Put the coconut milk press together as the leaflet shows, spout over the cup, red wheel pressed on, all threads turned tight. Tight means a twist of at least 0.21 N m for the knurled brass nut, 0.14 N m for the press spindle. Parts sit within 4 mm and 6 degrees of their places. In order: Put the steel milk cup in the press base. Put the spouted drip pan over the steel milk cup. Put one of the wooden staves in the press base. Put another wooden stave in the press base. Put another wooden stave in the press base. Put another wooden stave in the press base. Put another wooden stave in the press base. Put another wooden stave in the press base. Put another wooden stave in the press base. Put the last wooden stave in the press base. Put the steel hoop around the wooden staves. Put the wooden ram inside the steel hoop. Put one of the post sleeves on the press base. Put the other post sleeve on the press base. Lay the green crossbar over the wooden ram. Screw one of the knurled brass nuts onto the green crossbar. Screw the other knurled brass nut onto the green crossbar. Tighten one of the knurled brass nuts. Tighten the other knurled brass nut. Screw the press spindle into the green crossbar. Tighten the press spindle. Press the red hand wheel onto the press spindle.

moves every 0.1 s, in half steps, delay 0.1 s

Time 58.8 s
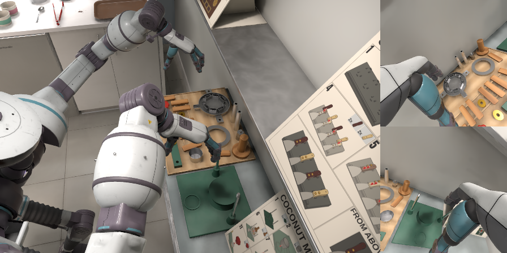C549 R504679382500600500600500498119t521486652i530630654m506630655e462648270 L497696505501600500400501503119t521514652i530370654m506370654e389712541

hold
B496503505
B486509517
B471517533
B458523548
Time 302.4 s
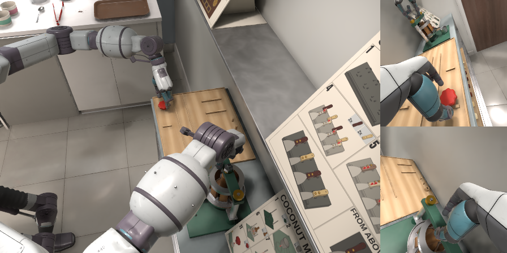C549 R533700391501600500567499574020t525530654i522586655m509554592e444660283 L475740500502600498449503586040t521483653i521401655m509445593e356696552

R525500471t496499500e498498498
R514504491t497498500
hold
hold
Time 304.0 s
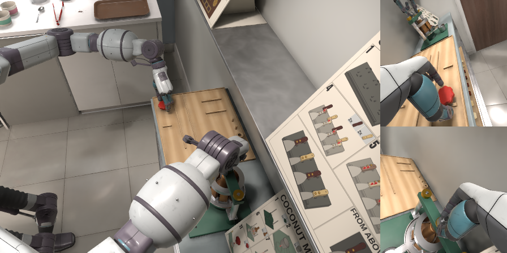C549 R536700385501600502566498575010t521536654i523579655m509554592e443660281 L475745500502600498450502586040t521483653i521401655m509445593e356698551

Rt501509497i501491497m500500499
R500502500t502517495i503483495m500500496
Rt502521494i503479493
R500500500500502500500t502521494m500500496
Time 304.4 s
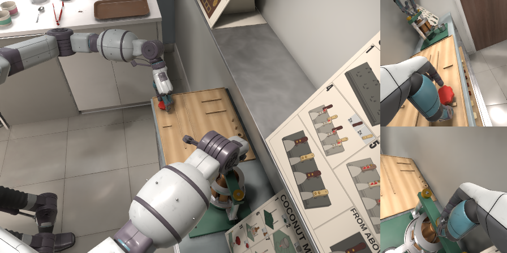C549 R536700385501600502566498575008t521537653i523578655m509554590e443660281 L475745500502600498450502586040t521483653i521401655m509445593e356699551

R500500500500514500500i503479493m500500496
R500500500500528500500m500500496
R500500500500536500500t503521493m500500496
R500500498500538500500
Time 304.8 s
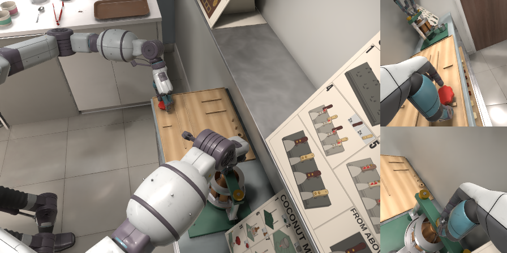C549 R536700385500600502575499566008t519537653i523577655m509554585e442660281 L475745500502600498450502586040t521483653i521401655m509445593e356699551

R500500498500538500500t506521494m500500496e502482502
R503500497498536500500
R503498497498524500500t510521494m500501497
hold
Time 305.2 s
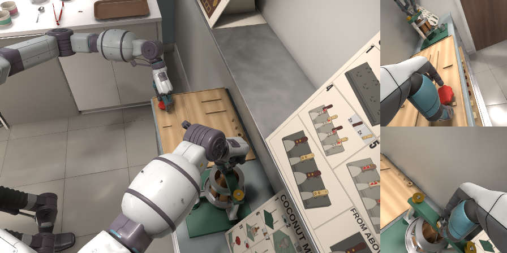C549 R536700385501600501589499546008t514537653i524576655m509554581e442657281 L475745500502600498450502586040t521483653i521401655m509445593e356699551

R501498494500504500500t513522494i503482494m500501498
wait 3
Rt514522494
L500498498
L501498496
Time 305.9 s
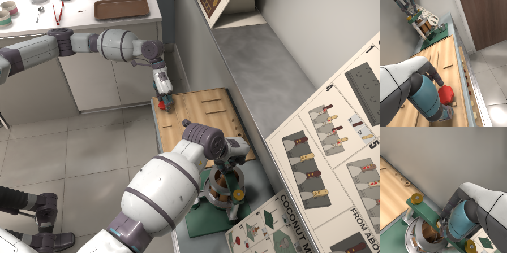C549 R536700385501600501590499544008t515537653i525576655m509556578e442657281 L475745500502600498450502586040t521483653i521401655m509445593e356699551

Rt515522494
hold
Rt516523494
hold
R501498496t508511497i500491497 L498500500t500495500i500504500
R500496498t499500500i500499500 L498504500t500494500i500505500
R500496500500500500500t500499500i500501500 Lt500494500i500505500
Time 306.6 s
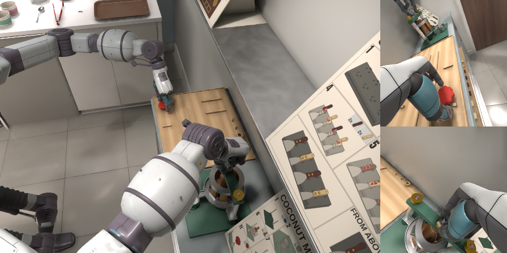C549 R536700385501600501590499544009t516537653i525577655m509556578e442657281 L475745499502600498450502586038t521482653i521402655m509445593e356699551

Lt500496500i501506500
Rt501499500 Lt500497500i501506500
Ri500500499 Lt500497500i500502500
R500488500t501495500i499504500m500500501 Lt501491499i501510498m500500499
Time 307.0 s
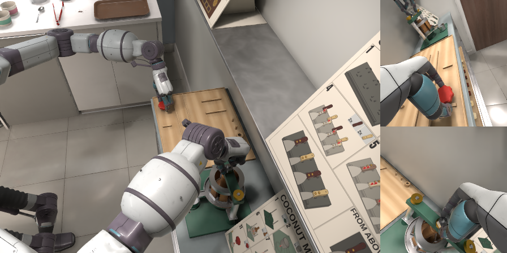C549 R536699385501600501590499544012t515535653i525579655m509556578e442657281 L475745499502600498450502586030t521477653i522408655m509445593e356699551

R500468500t503493500i498509500m500499507 Lt502480496i503520495m500501496
R497456493t504494500i497510500m500498509 Lt503472493i505529492
R491460484t504497500i498505500m500498509 L500500500t503472493i504527493m500500496
R480468461500498500500m499500507 L500492498t503471493i504528493m500500496
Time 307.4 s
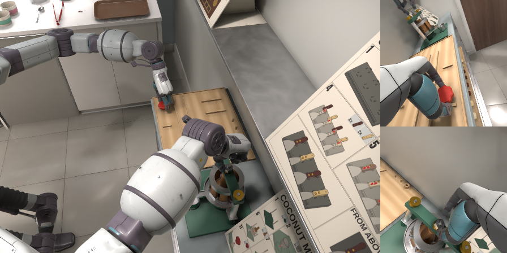C549 R536694385501600501590499544021t518529653i523587655m509554585e442655281 L475745499502600498450502586027t521475653i523410654m509446589e356699551

R466474433500496500500t502500500i500499500m499501505e462490442 L503476495m500500496
R449480407500494500500e444496420 L511462480500496500500m500500496
R436490394500492500500e429504406 L520458455500492500500
R426508389500492502500m500500501e417514402 L532460429500488500500m500500496
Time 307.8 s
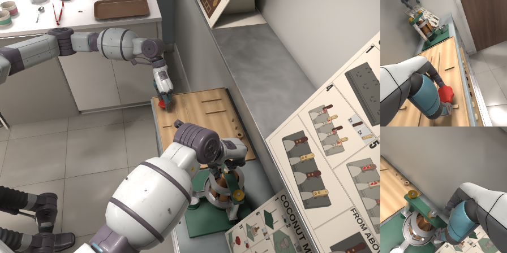C549 R530689373501600501589498546023t521528653i522588655m508554592e435653270 L476741498502600498449503586026t521475653i523410654m509446584e357698551

R423518393500492502500e411516404 L547450410500482500500
R426524398499492504500e409516412 L555442398500476500500m500499497
R429528402499492504500e414518426 L555444389500474500500
R443516416500494502500 L557434392500472498500
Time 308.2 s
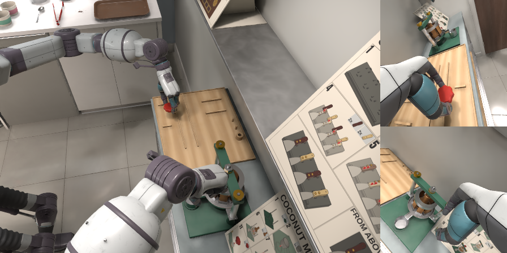C549 R515691351501600501586499551023t521528653i522588655m508554592e418656251 L484732481501600498439502579027t521475653i523410654m509445580e368697547

R457512435500496502500 L555434391500470498500
R476508460 L554436393500468500500
R491504484500498502500 L556434396500468500500e583470447
L555432398500468498500e585464441
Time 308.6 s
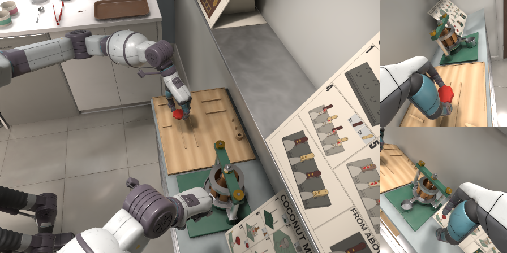C549 R505694337501600501585499553023t521528653i522588655m508554592e405659241 L496718459502600499424502565027t521475653i523410654m509445580e384693538

L555428398500468498500e584458437
L554426397500468498500
L554424397500468498500
L556428394500470498500
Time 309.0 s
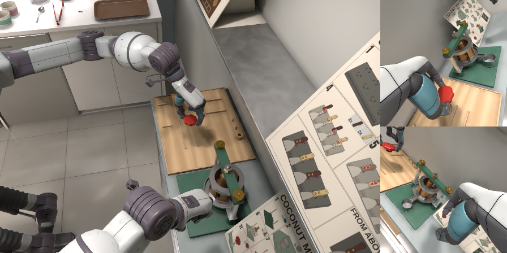C549 R506694337500600500584499554023t521528653i522588655m508554592e405659241 L507704438502600499411502546027t521475653i523410654m509445580e402685524

L559436392500470498500
L561448391500472498500e575448394
L562460387500474498500
L563470383502478498500
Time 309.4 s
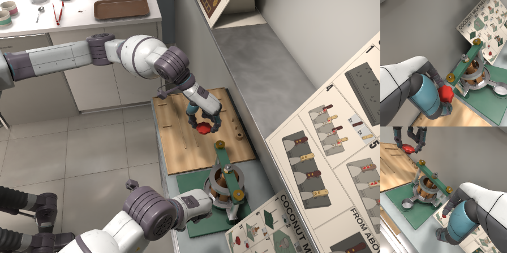C549 R505694337500600500584499554023t521528653i522588655m508554592e405659241 L519691417502600499403502526027t521475653i523410654m509445580e418675504

L561480380502482498500
L560488388500488498500t504471493m500499499e543466380
L550494405
L537502434
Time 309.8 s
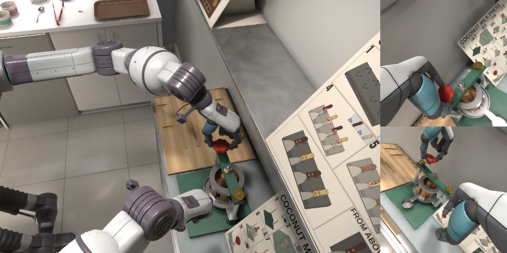C549 R505694337500600500584500554023t521528653i522588655m508554592e405659241 L531686393502600499401502513027t522475653i523410654m509444579e430667478

L520514465500500498500
L508518490
hold
hold
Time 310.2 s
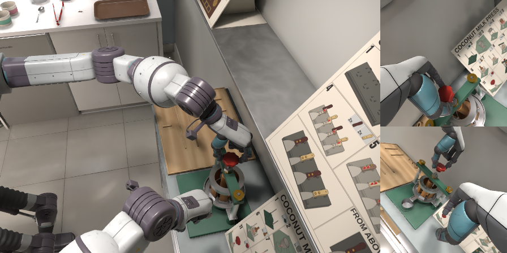C549 R505694337500600500584499554023t521528653i522588655m508554593e405659241 L537687383502600500401502513027t522475653i523410654m509444579e433666468

L500502500
hold
hold
hold
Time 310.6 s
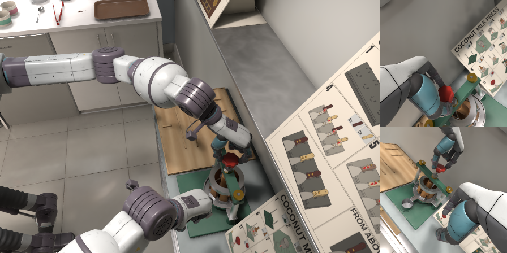C549 R505694337500600500584499554023t521528653i522588655m508554592e405659241 L537688383503600499401503513027t522475653i523410654m509444579e433666468

R500500502 L502500502
hold
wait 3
L500502502500500502500
L497504503
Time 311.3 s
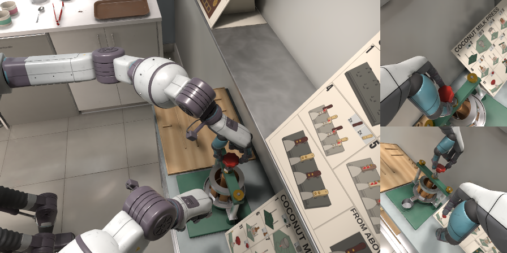C549 R505694337500600500584499554023t521528653i522588655m508554592e405659241 L537688384503600499401503513027t522475653i523410654m509444579e433666468

L500506502498500502500
L500510500
L500512500
L500512500
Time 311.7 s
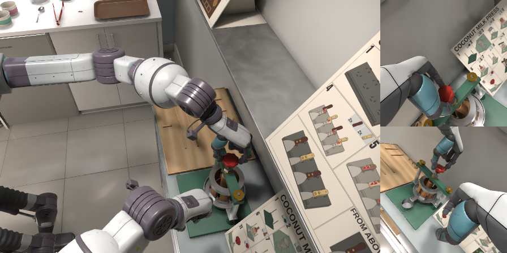C549 R505694337500600500584499554023t521528653i522588655m508554592e405659241 L537689384502600498401502513027t522475653i523410654m509444579e432667468

L500510500
L500512500
L500512500
R502502500 L500514500
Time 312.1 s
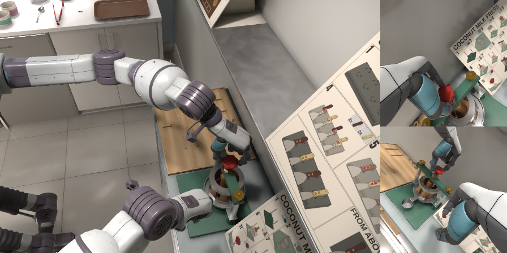C549 R505694337500600500584499554023t521528653i522588655m508554592e405659241 L536691384502600498401502513027t522475653i523410654m509444579e432669469

L500512500
L500514500
hold
L500500500
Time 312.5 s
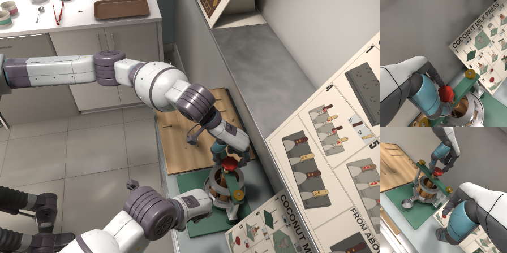C549 R506694337500600500584499554023t521528653i522588655m508554592e405659241 L537694384502600498401502513027t522475653i523410654m509444579e432670469

hold
hold
hold
hold
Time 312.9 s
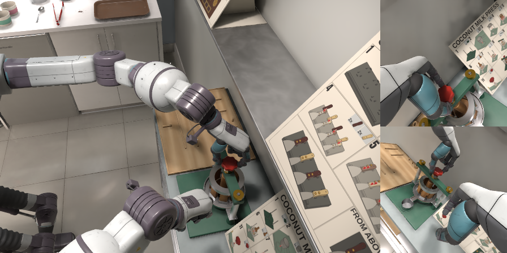C549 R506694337500600500584499554023t521528653i522588655m508554593e405659241 L537693384502600498401502513027t522475653i523410655m509444579e432670469

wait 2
L500504500
L500508500
L500514500
L500518500
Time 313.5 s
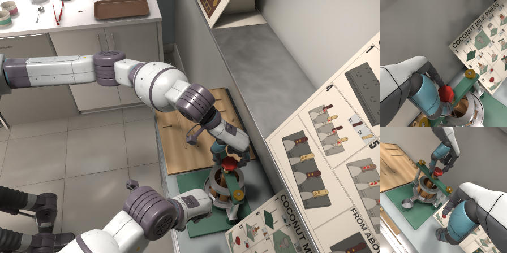C549 R505694337501600500584499554023t521528653i522588655m508554592e405659241 L536694384502600498401502513027t522475653i523410654m509444579e432670469

L502522500
L502526500
L502532500t502472493i504529492
L502536500
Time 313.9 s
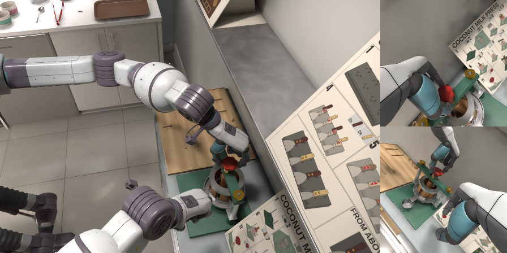C549 R505694337501600500584499554023t521528653i522588655m508554592e405659241 L536694384502600498401503513027t522474653i523410654m509444579e432671469

L502540500
L506504499500500500500
L506504501502500502500
hold
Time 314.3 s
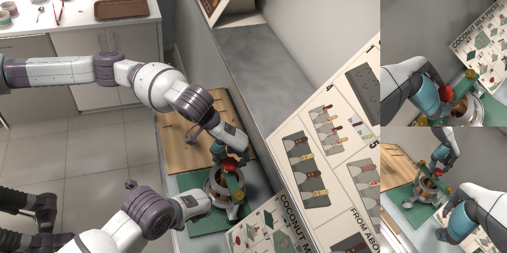C549 R505694337501600500584499554023t521528653i522588655m508554592e405659241 L536694384502600498401503513027t522474653i523410654m509444579e432671469

L502506500
hold
hold
L500504500
L500502500
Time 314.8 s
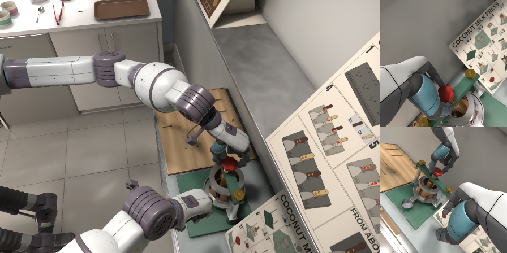C549 R505694337501600500584499554023t521528653i522588655m508554593e405659241 L536694384502600499401502513027t522475653i523410654m509444579e432671469

L502498500
L500496500
L500496500
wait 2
L500494500t501485497i501514497
Lt500500499i500501500
L500492500t500501500i500499500
hold
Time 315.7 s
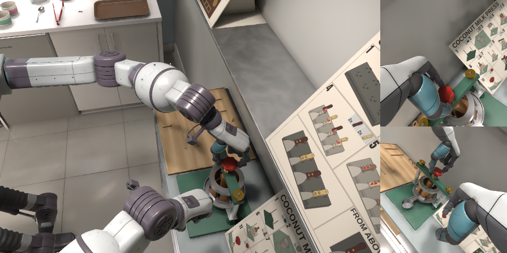C549 R506694337500600500584499554023t521528653i522588655m508554593e405659241 L537694384502600499401502513029t522476653i523410654m509444579e432671469

Lt500499500i500499500
L500498500t501500500i500499500
L500484500t500504500i500496500m500500501
L500466502t500508500i500492500m500501506
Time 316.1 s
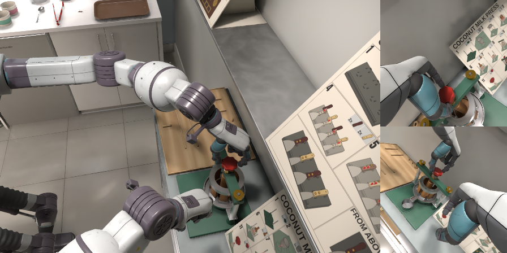C549 R505694337501600500584499554023t521528653i522588655m508554593e405659241 L537692384502600499401502513031t522478653i523408655m509444579e432670468

L487464513t499506500i499494500m500500507
L473472529t500502500m500500507
L451480553m500500507e482500572
L433482571t500499500m500501506e473504594
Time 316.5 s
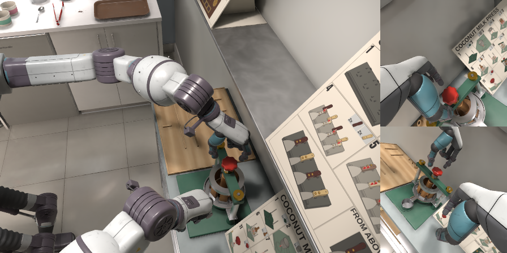C549 R506694337500600501584499554023t521528653i522588655m508554593e405659241 L534686386502600499401502513041t522484653i522401655m509444586e432668472

R500500502 L415486586m500501504e464512609
L406490590501500504500m500501502e454518613
L400500591e449520612
L400506589m500500501e444522606
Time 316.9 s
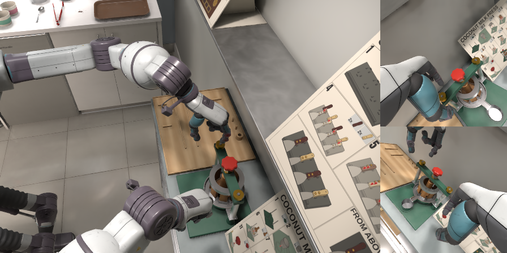C549 R506694337500600501584499554023t521528653i522588655m508554593e405659241 L518683402503600499401503512040t522483653i522401655m509446592e425670492

L399510586e438522603
L399512586501502504500e435520598
L404510583e433518592
L412506575e435512580
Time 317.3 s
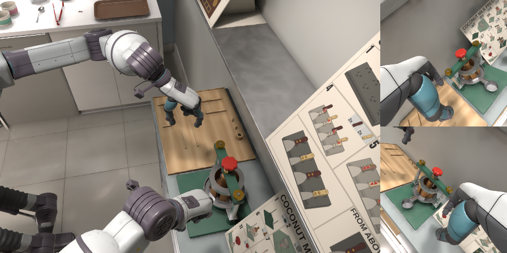C549 R506694337500600501584499554023t521528653i522588655m508554593e405659241 L498685420502600499401502513039t522483653i522401655m509446593e412675514

L432504557
L453504539
L477502520
L492502507
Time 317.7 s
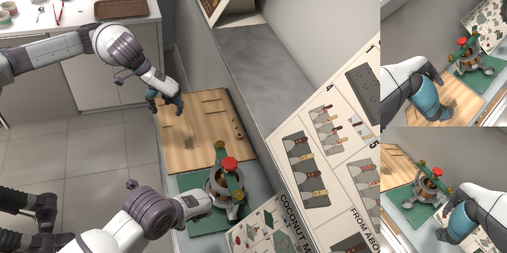C549 R505694337501600500584499554023t521528653i522588655m508554593e405659241 L483685432502600499401502513039t522483653i522401655m509446593e401677527

hold
hold
hold
hold
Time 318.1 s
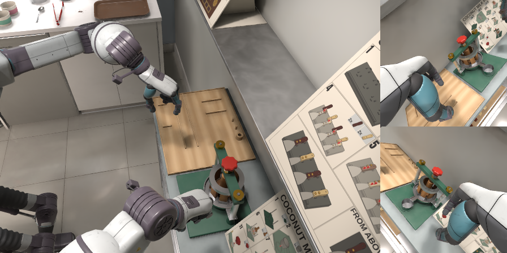C549 R506694337500600500584499554023t521528653i522588655m508554593e405659241 L482686433501600499401501513039t522483653i522401655m509446593e400677528

hold
hold
hold
hold
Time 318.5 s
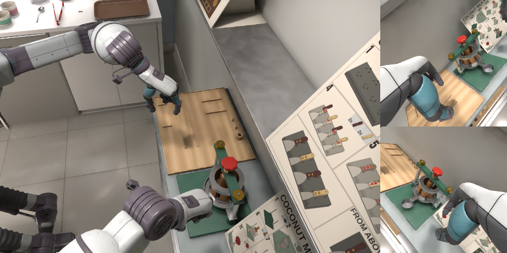C549 R506694337500600500584499554023t521528653i522588655m508554593e405659241 L482686433501600499401501513039t522483653i522401655m509446593e400677528

hold
hold
hold
hold
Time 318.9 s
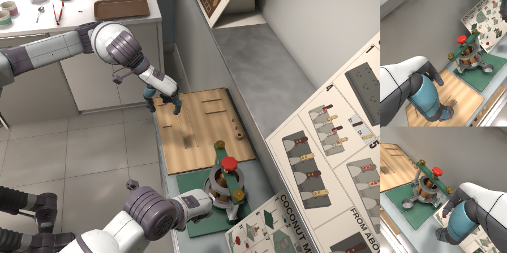C549 R506694337500600500584499554023t521528653i522588655m508554593e405659241 L482686433501600499401501513039t522483653i522401655m509446593e400677528

done
